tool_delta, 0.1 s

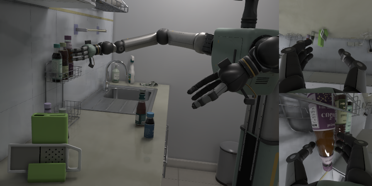R -357 139 1413, -74 14 -65, 66 -1 -75, 58, tips 0 -38 144, 23 39 147, 0 38 147, -23 35 146. L 176 179 737, -75 64 14, -19 0 -98, 72, tips 0 46 145, 23 -45 147, 0 -44 147, -23 -44 147. Base. Camera 502, 1 22 97, 100 -6 0

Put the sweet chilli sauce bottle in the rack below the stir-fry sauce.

R503499473500500500511t500493501i500504500m500503500r500507500 L500500500500500500501t500500500i500500500m500500500r500499500 B500500500
